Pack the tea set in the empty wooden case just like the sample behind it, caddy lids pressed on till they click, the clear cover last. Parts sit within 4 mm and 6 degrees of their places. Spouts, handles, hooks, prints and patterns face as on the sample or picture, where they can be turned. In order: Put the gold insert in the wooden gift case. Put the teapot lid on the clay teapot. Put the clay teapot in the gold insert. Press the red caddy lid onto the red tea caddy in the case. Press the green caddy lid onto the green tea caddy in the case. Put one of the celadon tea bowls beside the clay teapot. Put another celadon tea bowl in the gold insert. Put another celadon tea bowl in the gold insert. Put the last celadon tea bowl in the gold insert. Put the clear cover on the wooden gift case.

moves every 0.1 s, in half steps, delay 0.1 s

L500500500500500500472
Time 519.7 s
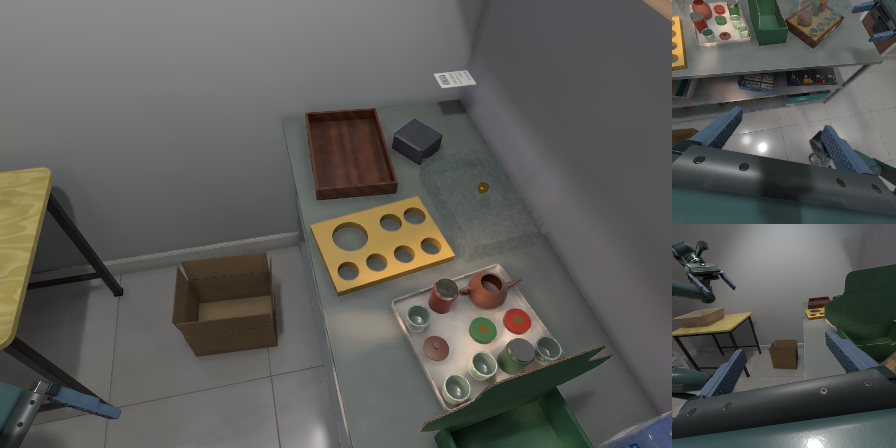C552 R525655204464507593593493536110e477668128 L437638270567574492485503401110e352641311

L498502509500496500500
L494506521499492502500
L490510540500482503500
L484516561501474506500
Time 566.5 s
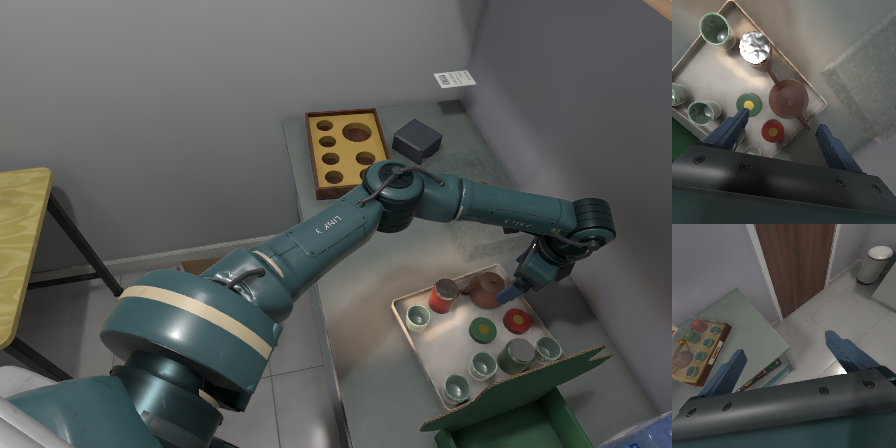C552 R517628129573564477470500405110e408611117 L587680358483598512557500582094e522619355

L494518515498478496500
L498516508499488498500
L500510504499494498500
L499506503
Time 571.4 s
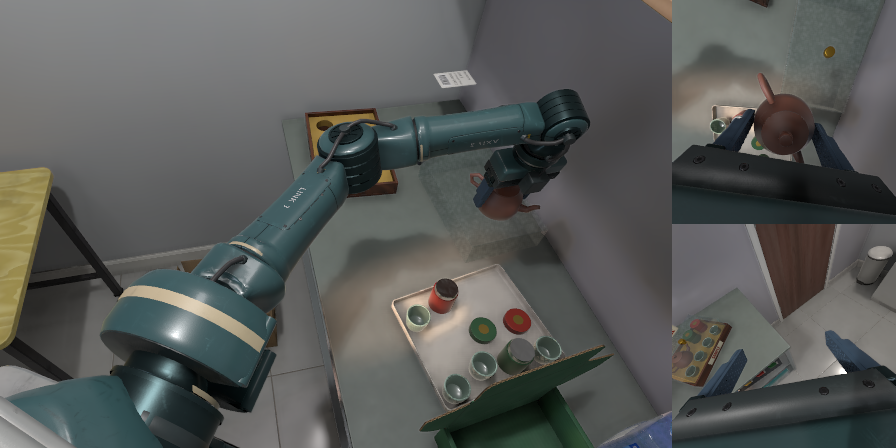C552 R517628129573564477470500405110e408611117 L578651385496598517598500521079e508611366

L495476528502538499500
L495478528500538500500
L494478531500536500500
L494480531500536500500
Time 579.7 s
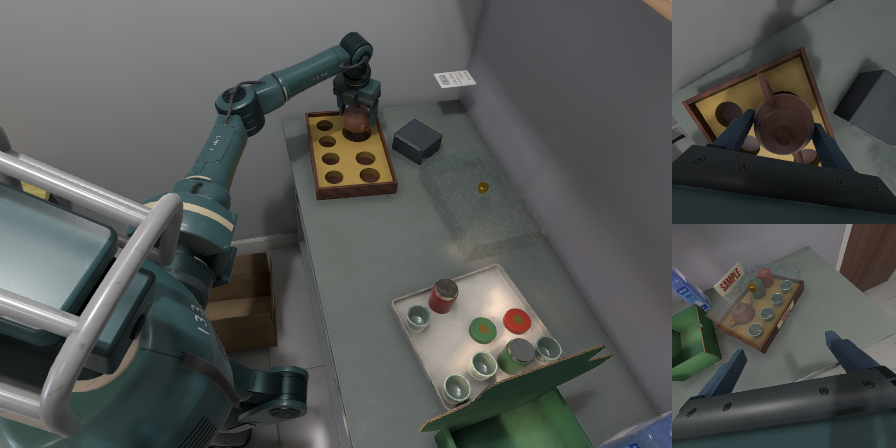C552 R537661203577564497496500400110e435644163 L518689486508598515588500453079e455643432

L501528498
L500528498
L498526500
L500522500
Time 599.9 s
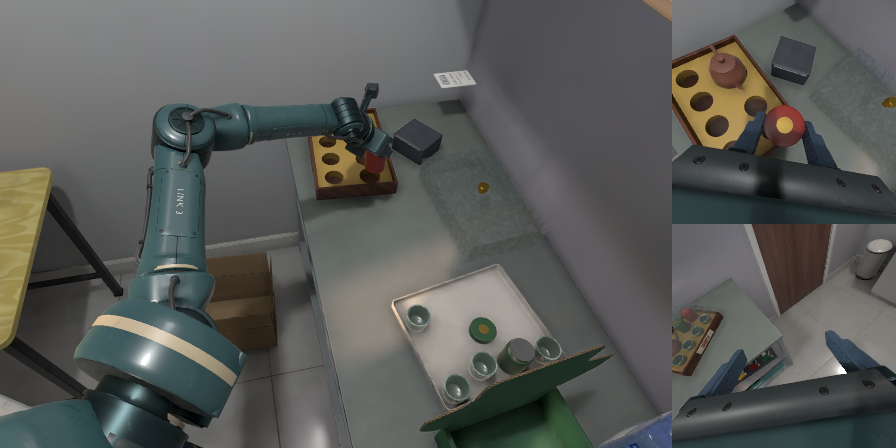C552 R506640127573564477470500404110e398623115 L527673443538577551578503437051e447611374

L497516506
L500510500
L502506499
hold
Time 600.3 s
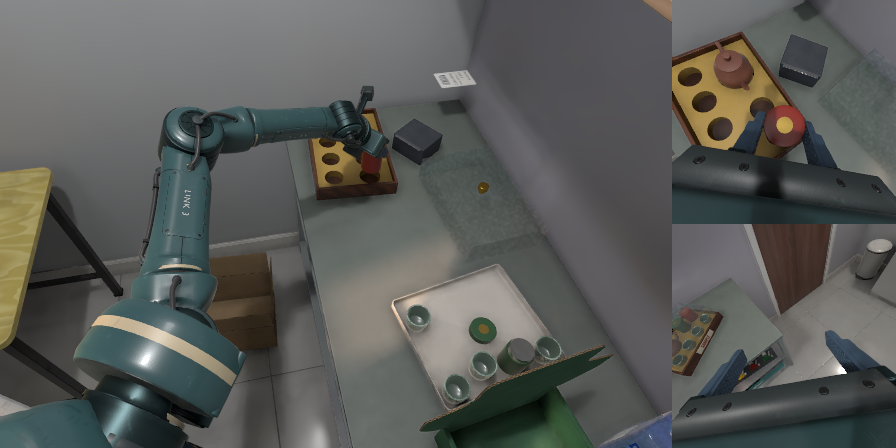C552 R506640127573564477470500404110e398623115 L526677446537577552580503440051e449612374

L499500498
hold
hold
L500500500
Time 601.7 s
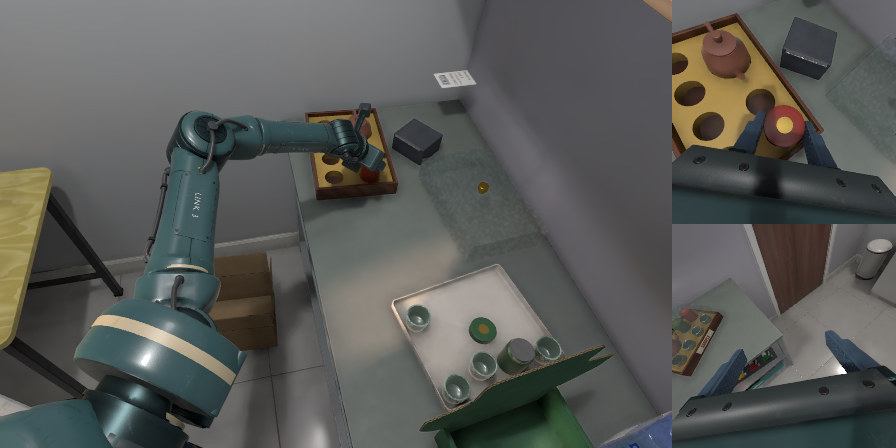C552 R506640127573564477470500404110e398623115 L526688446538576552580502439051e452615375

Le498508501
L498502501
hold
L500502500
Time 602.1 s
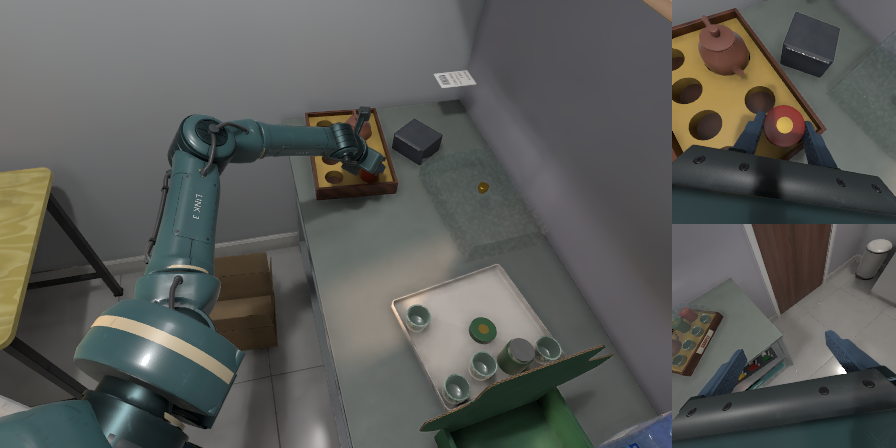C552 R506640127573564477470500405110e398623115 L526690446538576552580502439051e452617375

hold
L500502500500502500510
L500502500500502500507
hold
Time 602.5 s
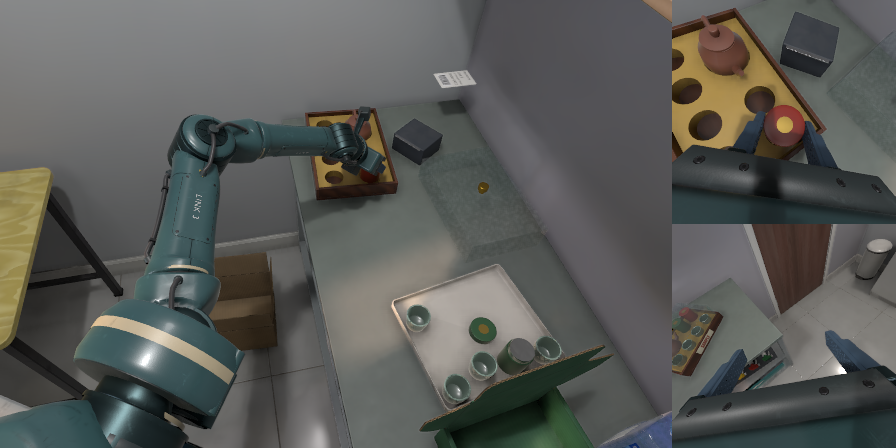C552 R506640127573564477470500404110e398623115 L526690446538576552579502439056e452617375

hold
L500500500
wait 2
L500486500
L502468499
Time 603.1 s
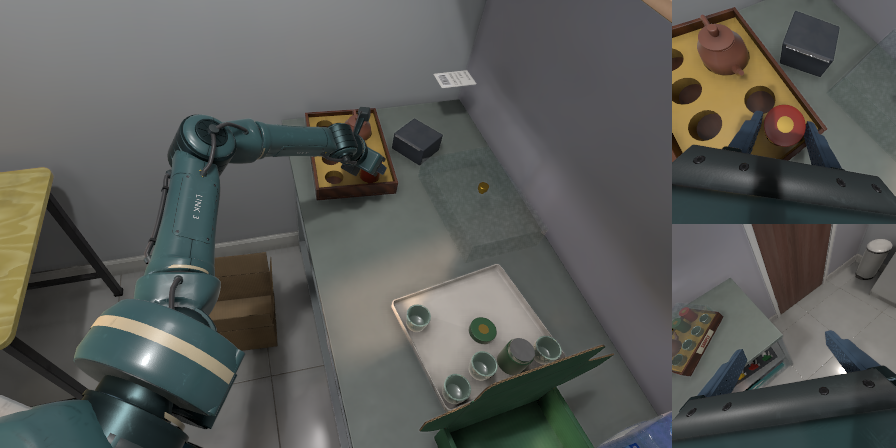C552 R506640127573564477470500404110e398623115 L526690446538576552579502439058e452617375

L506450485500504500500
L515444469500508500507
L529446441502516499500
L544456417502524499500
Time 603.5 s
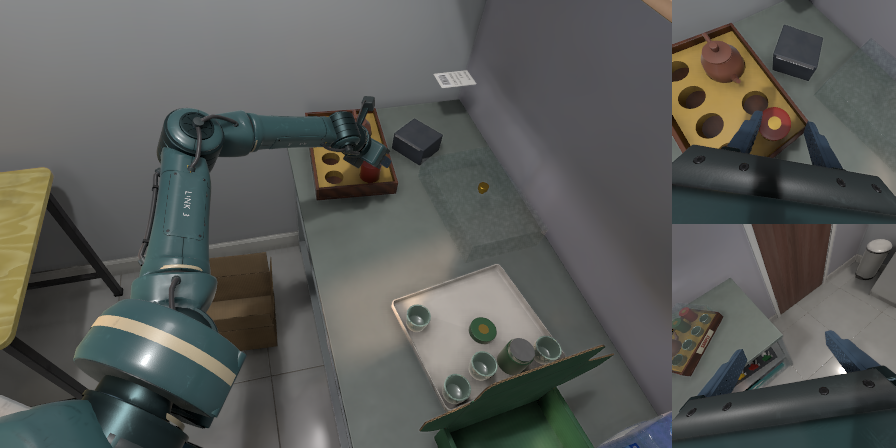C552 R506640127573564477470500405110e398623115 L528679441540576551576502436064e448613374

L550470403501530497500
L552478399503532496500
L551486397503530496500e490500499
L551492397501530497500
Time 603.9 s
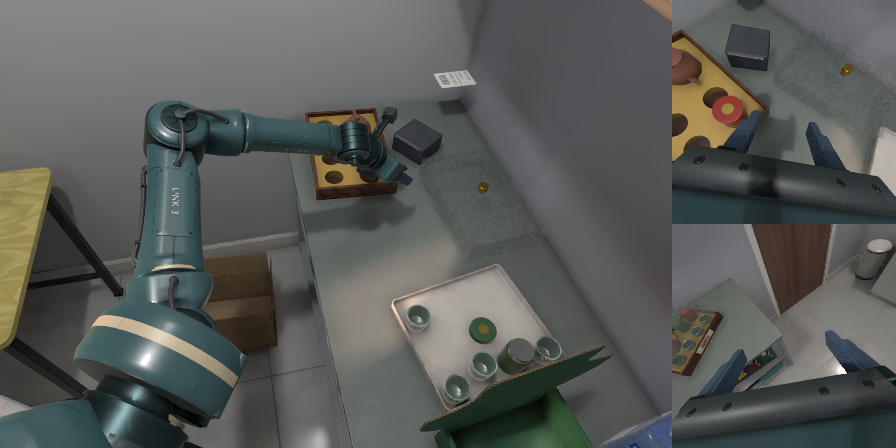C552 R506640127573564477470500405110e398623115 L539673421552575542561503421065e444609373

L554494394500532496500
L552498395501532497500
L552500395501530497500
L550504395500530496500
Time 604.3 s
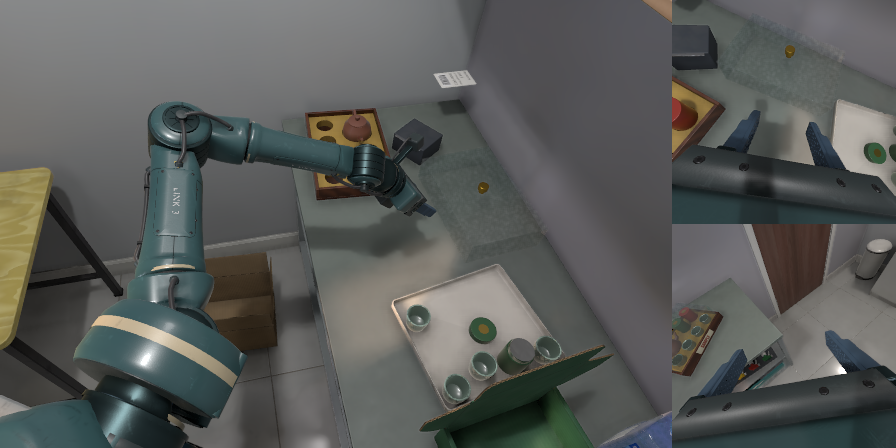C552 R506640127573564477470500405110e398623115 L550672399561573530542502409065e445610374

L550506395500530496500
L552506395500532496500
L551510393501532497500
L549514394501530497500
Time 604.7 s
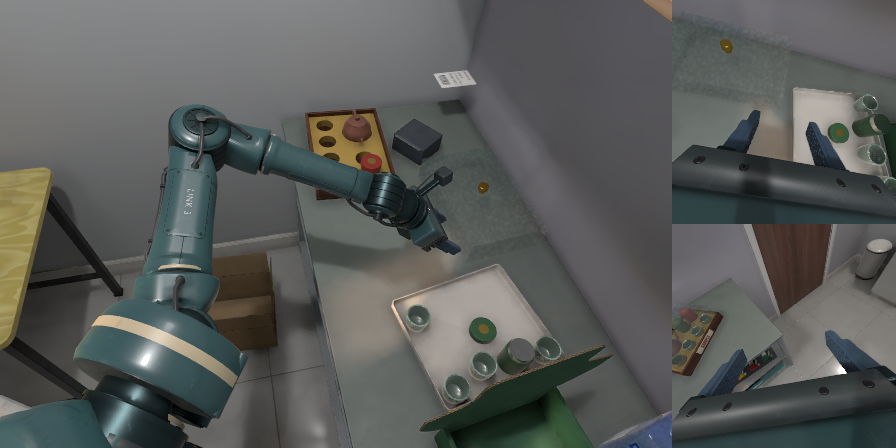C552 R506640127573564477470500405110e398623115 L561674377568571515521501402065e452611375

L549516396500530496500
L548518399500530496500
L543524404498528496500
L538526416498524496500
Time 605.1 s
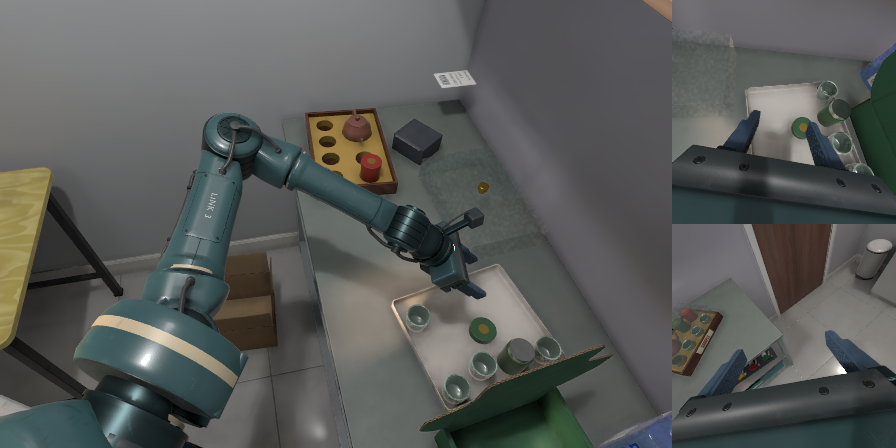C552 R506640127573564477470500405110e398623115 L572678355572570500499502400065e463615375

L526526443499518498500
L514522467500510500500
L507514487
L503506494
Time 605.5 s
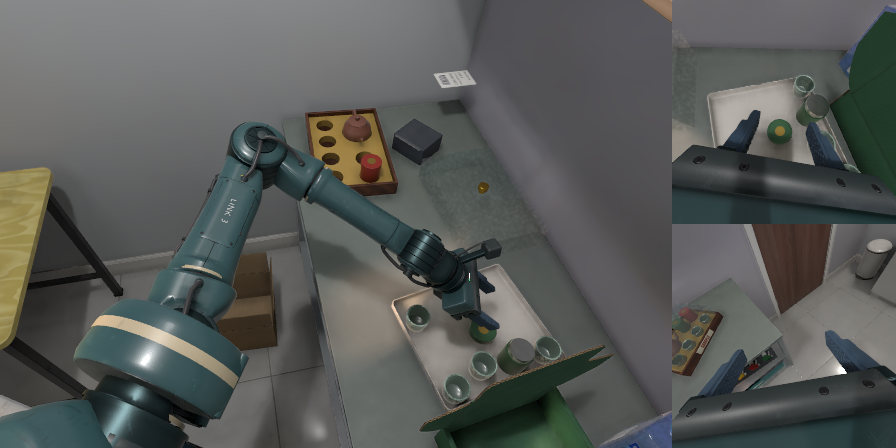C552 R506640127573564477470500404110e398623115 L577683344572569492488501401065e472619374

hold
L500502500
hold
hold
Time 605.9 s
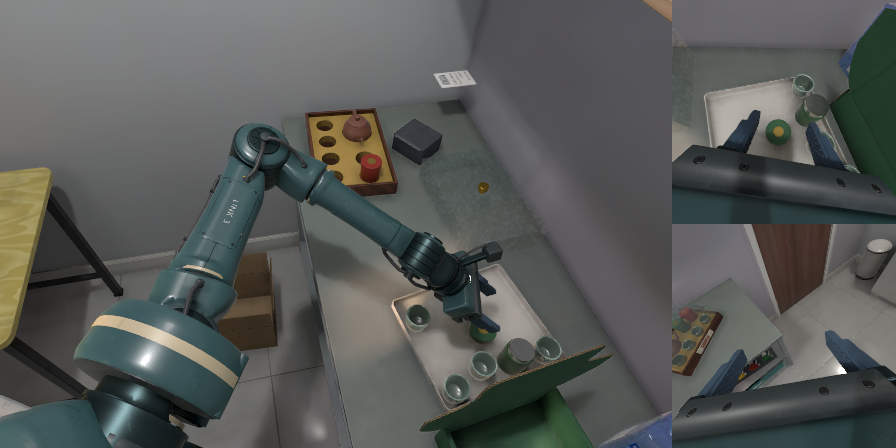C552 R506640127573564477470500404110e398623115 L577683343572569492488501401065e473619374

hold
L504514498499502498500
L510530497
L512554498
L514568497
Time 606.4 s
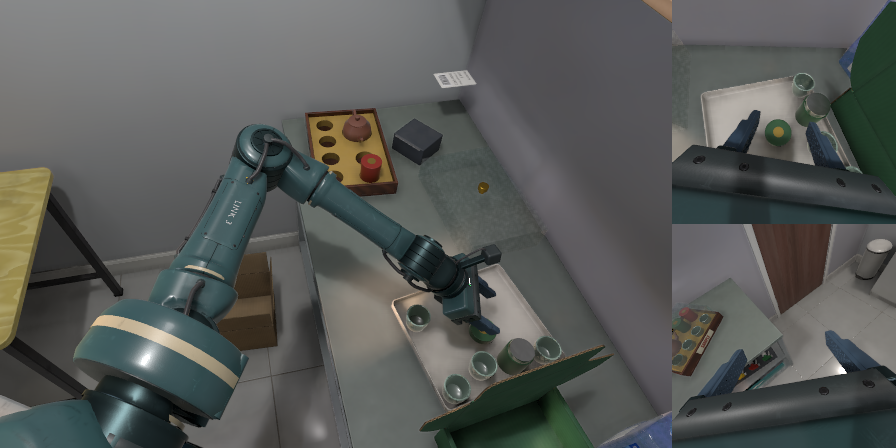C552 R506640127573564477470500404110e398623115 L578686343572569491487501401065e474620373

L510572497
L504560500
L500542500
L500528500
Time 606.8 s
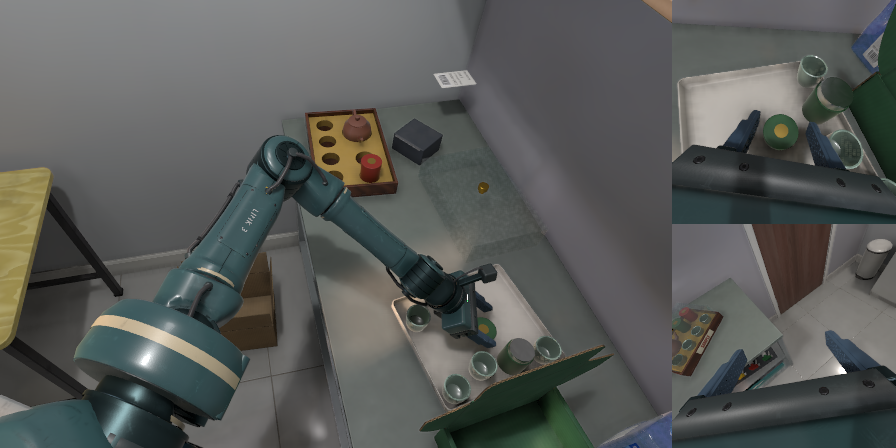C552 R506640127573564477470500404110e398623115 L580700343572568491487501401065e481623372

L500512500
hold
L500500500
L500500500500502500460
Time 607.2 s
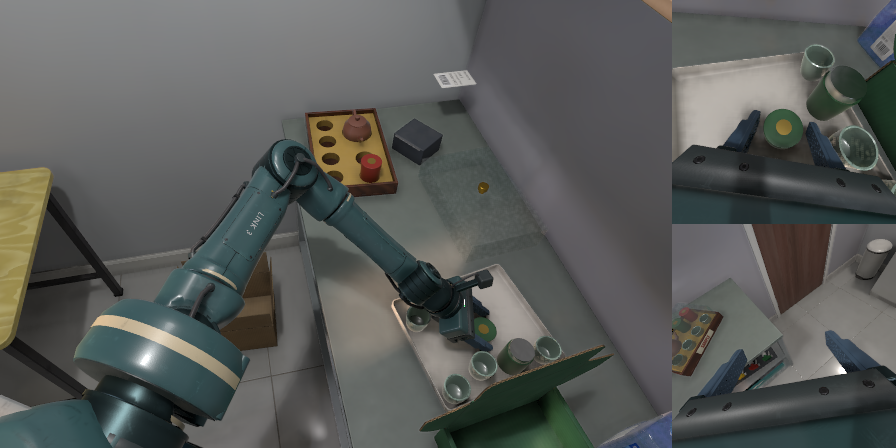C552 R506640127573564477470500404110e398623115 L580704343572569491487501401065e483624371

L500500500500502500460
L500498500502500499460
L500500500502500499460
L500500500500500500490
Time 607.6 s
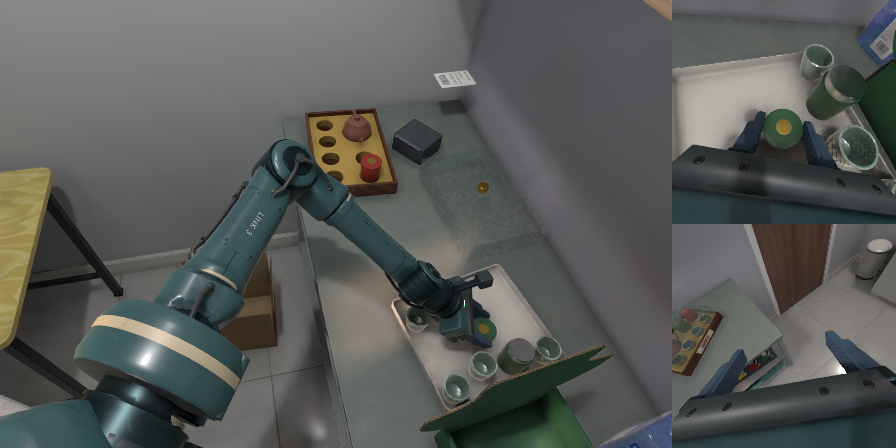C552 R506640127573564477470500404110e398623115 L580704343572568491486502401051e483624371

L500500500498500501490
L500500500500500500490
hold
hold
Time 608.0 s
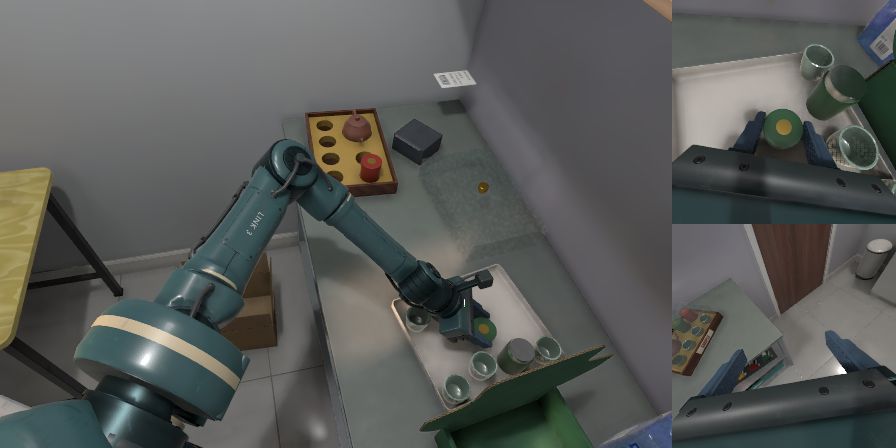C552 R506640127573564477470500404110e398623115 L580704343572568491486502401051e483624371

hold
hold
L500486500
L502470499
L506446499
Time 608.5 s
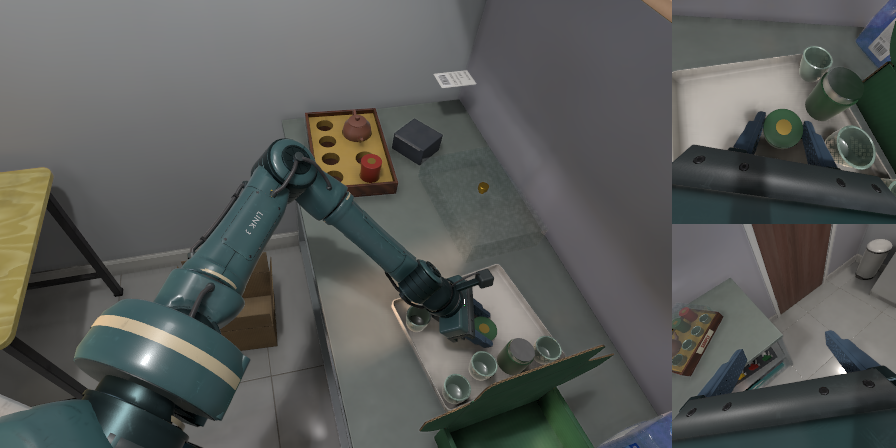C552 R507640127573564477470500404110e398623115 L580702343572568491486501401051e483624371

L511430494
L525420487
L540420478
L557436467500498500500
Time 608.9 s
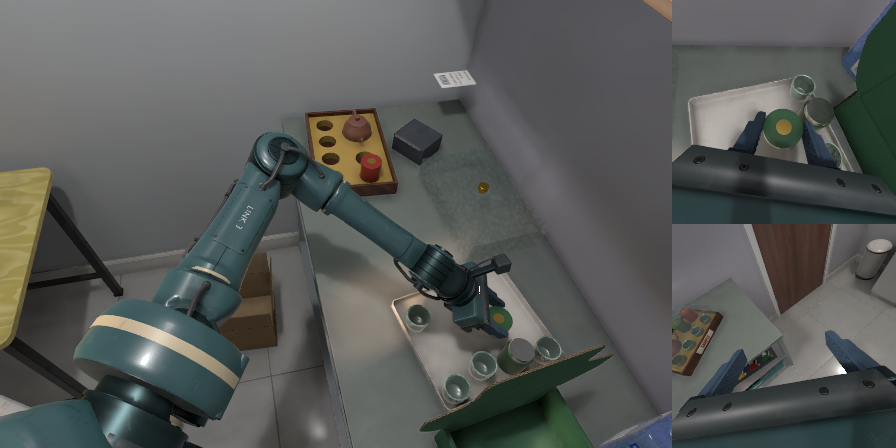C552 R506640127573564477470500405110e398623115 L584687341572568491486501401051e480622372

L564460463
L555488471
L536510483
L519518492499500498500
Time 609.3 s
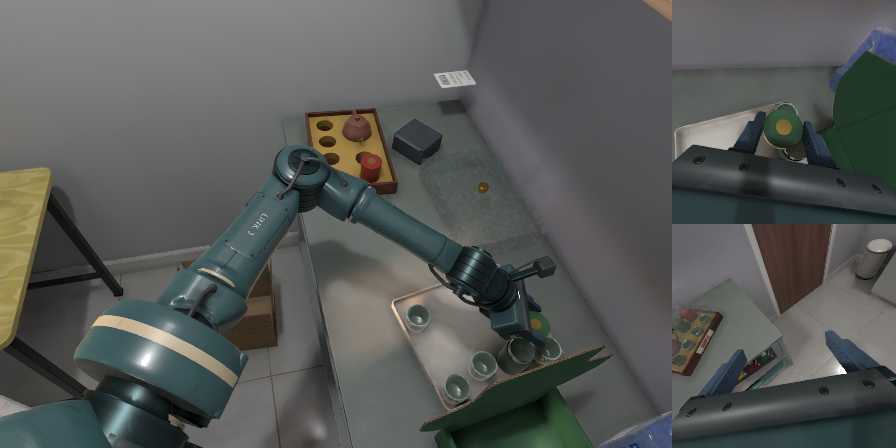C552 R507640127573564477470500405110e398623115 L595681334572569492487501401051e489625369

L505516497
L500510500
hold
L500504500
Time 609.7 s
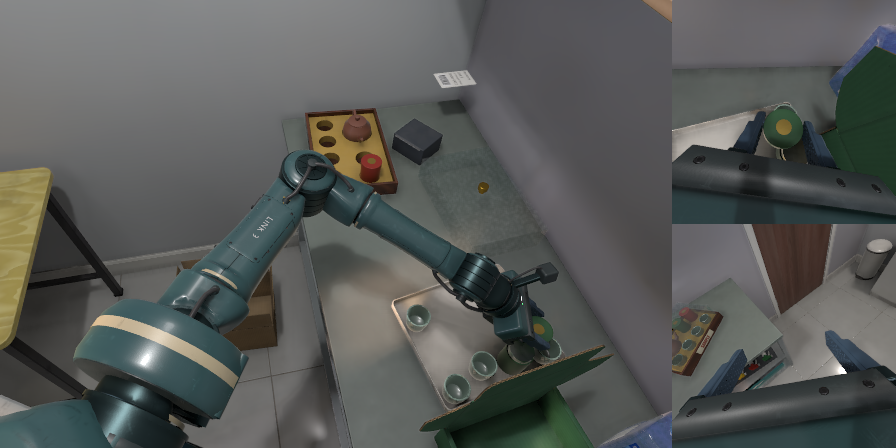C552 R506640127573564477470500404110e398623115 L597684334573568491487501401051e491627367

hold
hold
hold
L491500491
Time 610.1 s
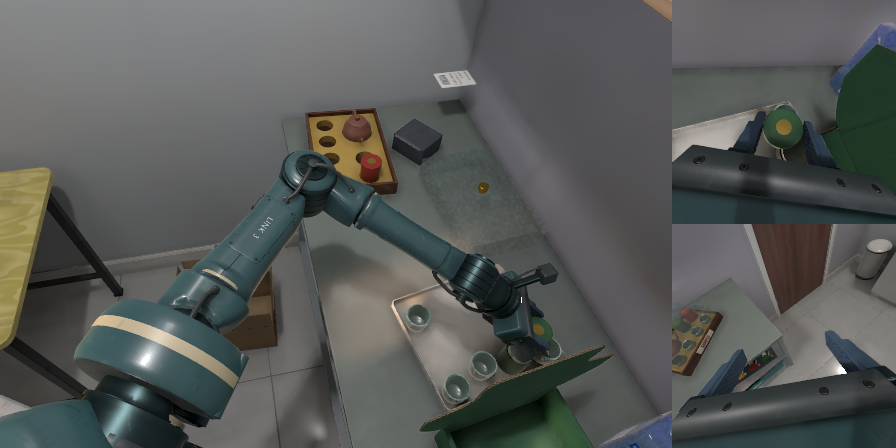C552 R506640127573564477470500404110e398623115 L597684334573568491487501401051e491627367

L482500483
L474504473
L472510470
L479516477
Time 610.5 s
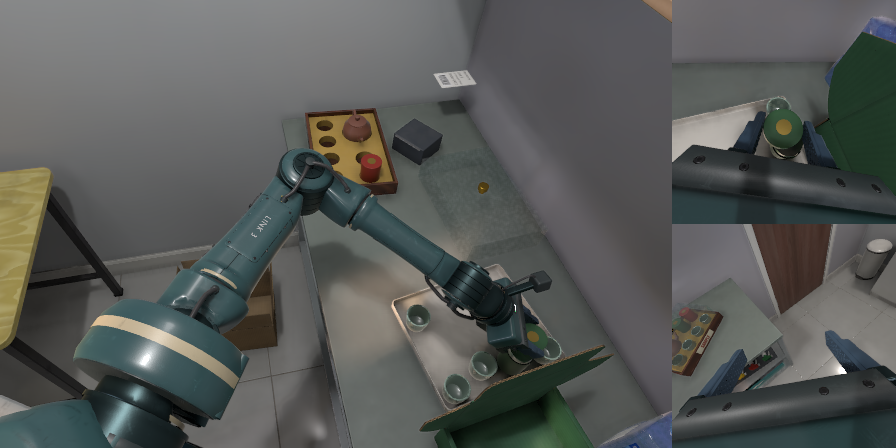C552 R506640127573564477470500404110e398623115 L593685330573568491487501401051e490626368

L490518490
L496518497
L500514500
L500508500
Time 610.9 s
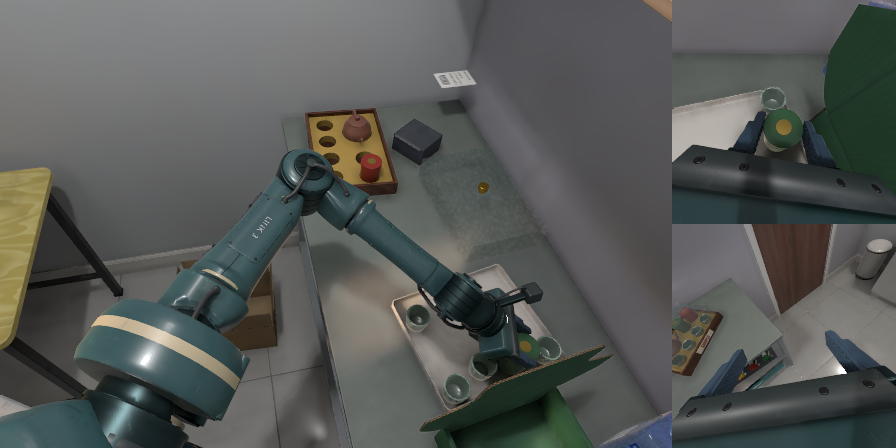C552 R506640127573564477470500404110e398623115 L591688327573568491487501401051e490627368

hold
hold
hold
L497510499501500502500
L496522500502500504500
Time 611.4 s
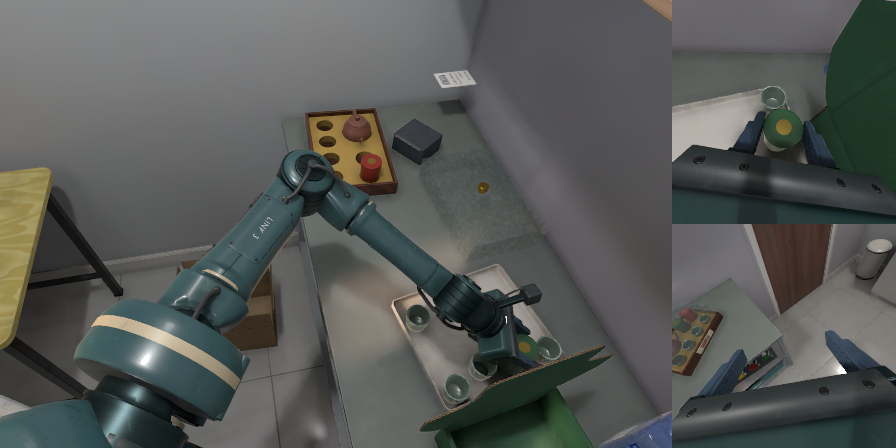C552 R506640127573564477470500404110e398623115 L591689327573568491487501401051e490627368

L494530501501500506500
L492542502503500510500
L490552503504500512500
L488560502503500514500
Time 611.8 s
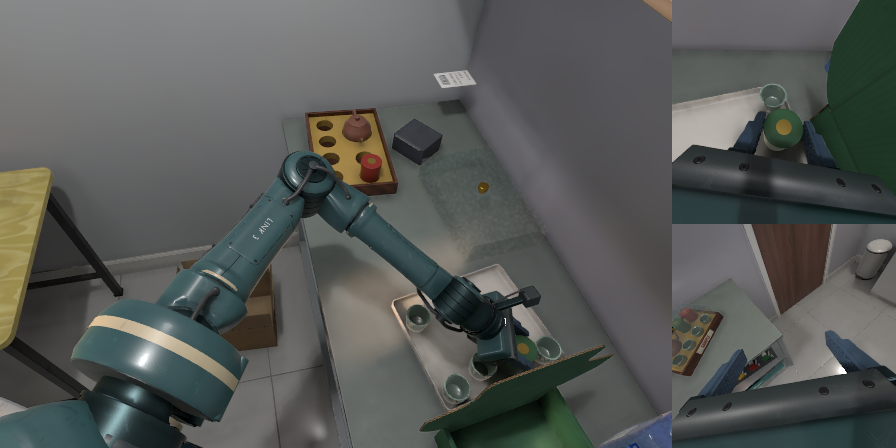C552 R506640127574564477470500404110e398623115 L591690327572568492487502401051e491627368

hold
L488558502
hold
hold
L492536502500500509500
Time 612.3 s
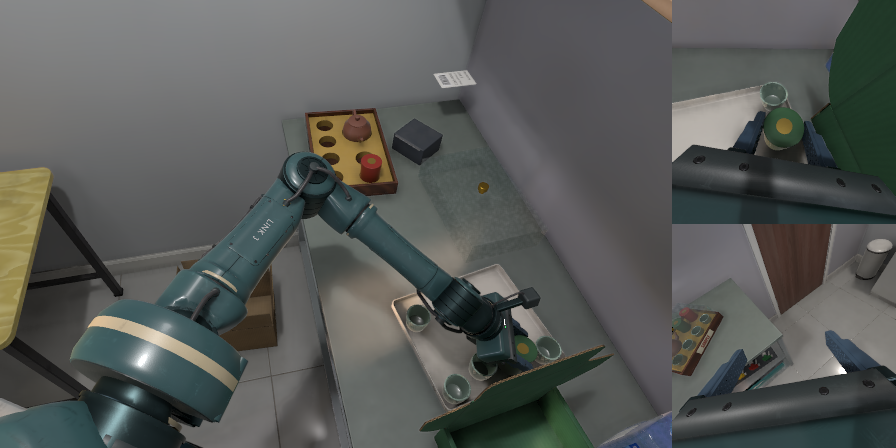C552 R506640127574564477470500404110e398623115 L590691327572569492487502401051e491628367

L496518500500500504500
L498496501501500502500
L497470504500498500500
L493440520499494498500
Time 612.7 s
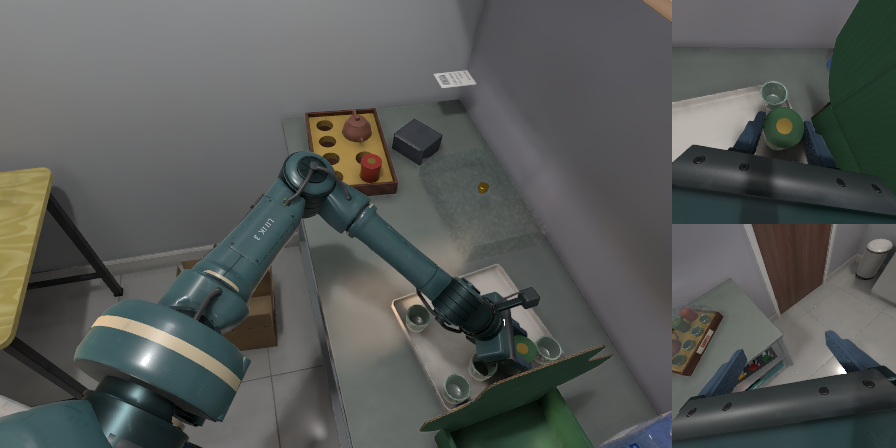C552 R507641127573564477470500404110e398623115 L590691327572569492487502401051e491628368

L484420538499488498500
L471426564500482500500
L464436581500478500500
L457446594500474500500
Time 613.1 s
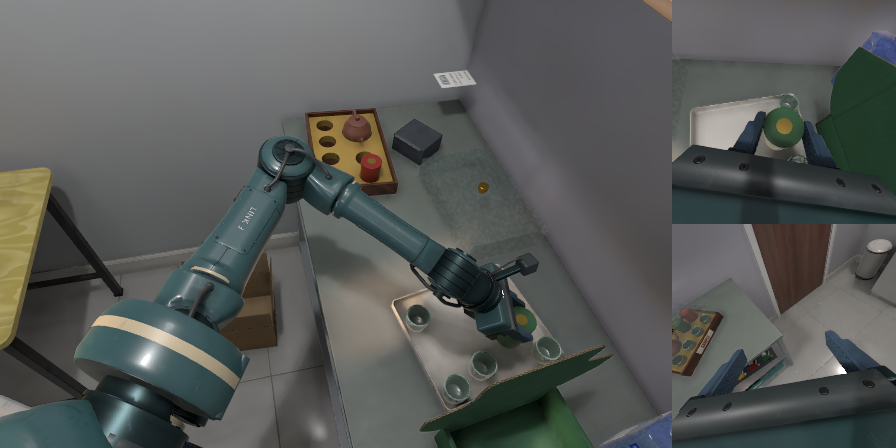C552 R507640127573564477470500405110e398623115 L586675337573569499498502400051e483623371

L457456596500472500500
L457462601500470500500
L455468602500470500500e439482508
L451472604500470500500e439486506
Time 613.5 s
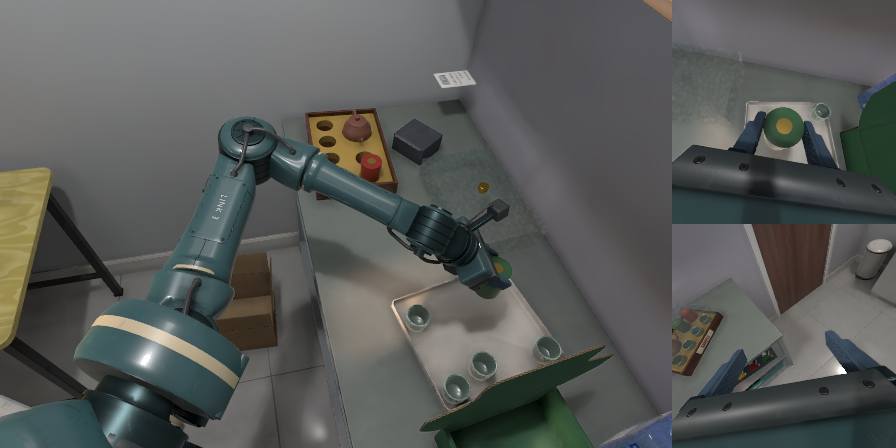C552 R506640127573564477470500404110e398623115 L576666358571569514518502402051e469616374

L450478605500470500500
L451482604502470499500
L451484606502470499500
L451486606500470500500
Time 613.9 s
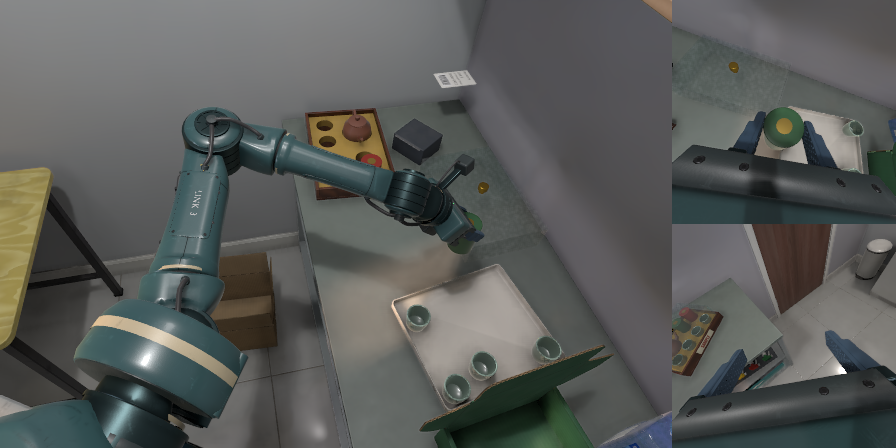C552 R506640127573564477470500404110e398623115 L566661380567568530539502408051e457613375

L449488607500470500500
L449492607501468502500
L450494605501470502500
L448496605500470500500e478500498
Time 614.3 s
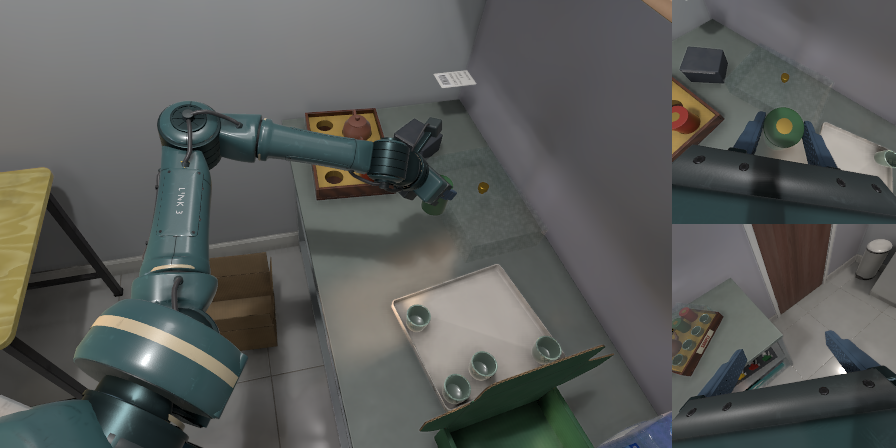C552 R506640127573564477470500404110e398623115 L555659402558568544559502419051e449610374

L447498604500470500500e484506500
L447502604500468500500
L447506604500468500500
L447508604502470499500
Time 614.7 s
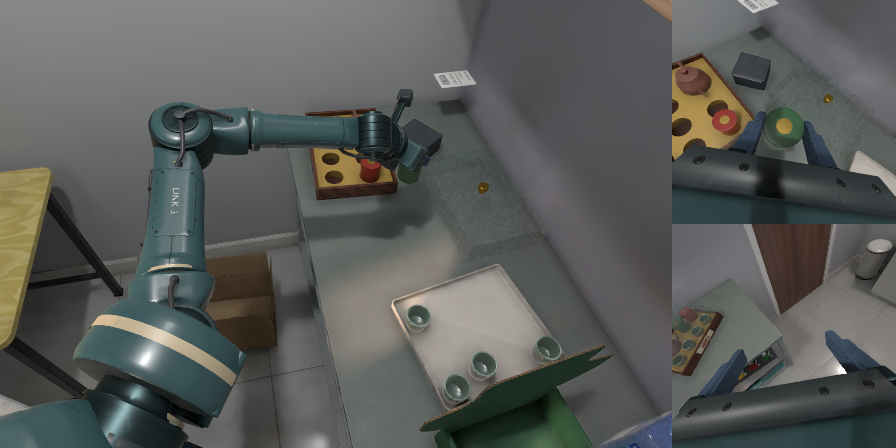C552 R507640127573564477470500404110e398623115 L543659424547569555575502434051e446610374

L449514603502470499500
L449520603501470502500
L450528600501470502500
L452538592500472500500
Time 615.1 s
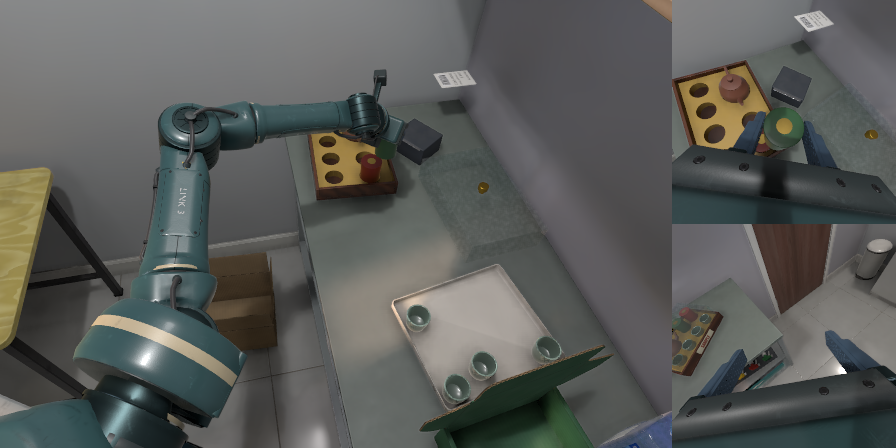C552 R506640127573564477470500404110e398623115 L532662446534568565588502452051e449611374

L460548581502476499500
L471552556502482499500e532530505
L485550531500490500500e523524501
L494538510
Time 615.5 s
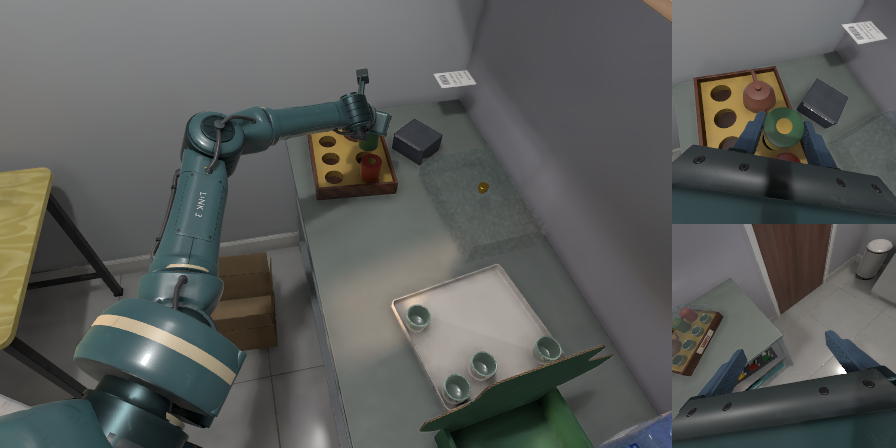C552 R507640127573564477470500404110e398623115 L524672461524568570594502466051e456615375

L498522501
L501512497
L502506499
hold
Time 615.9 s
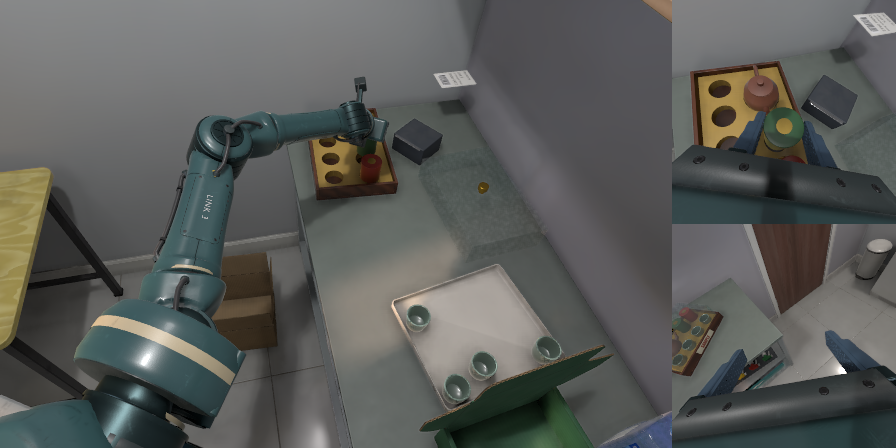C552 R506640127573564477470500404110e398623115 L523677462523568569594502467051e458617375

L500502500
hold
hold
hold
L500512500
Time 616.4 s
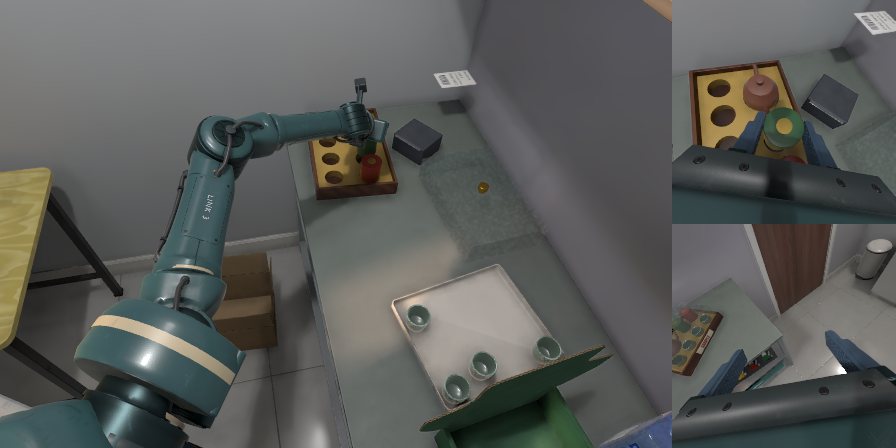C552 R507640127573564477470500404110e398623115 L523677462523568569594502467051e458617375

L499526498
L499532498
L500532500
L500530500499500498500
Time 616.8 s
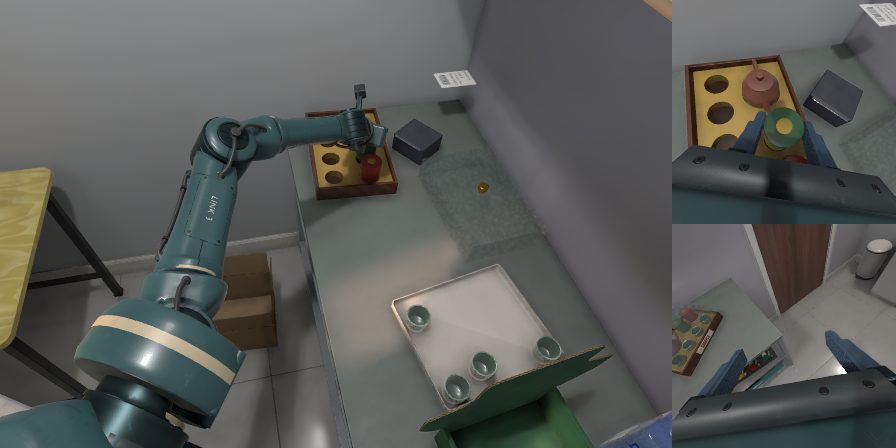C552 R507640127573564477470500404110e398623115 L523682462523568569594502467051e460618375

L500528500
L500522500
L499516498
L499508498
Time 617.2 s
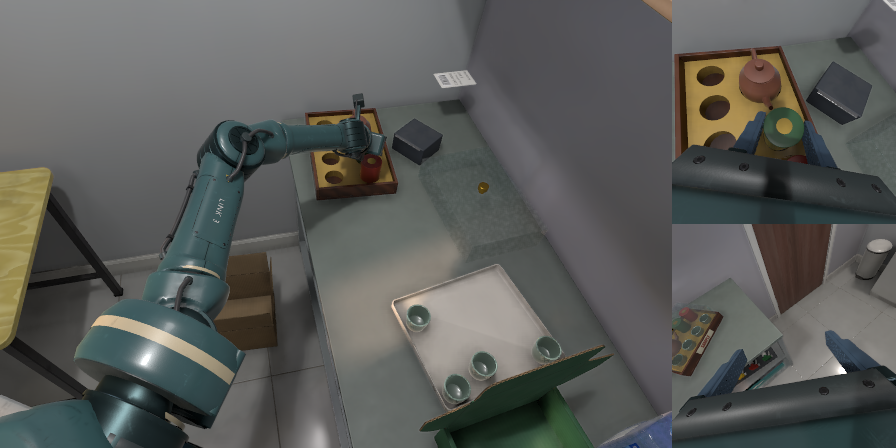C552 R506640127573564477470500404110e398623115 L523688462524568569594501467051e463619375

hold
L500502500
hold
L500502500500500500510
L500502500500500500508
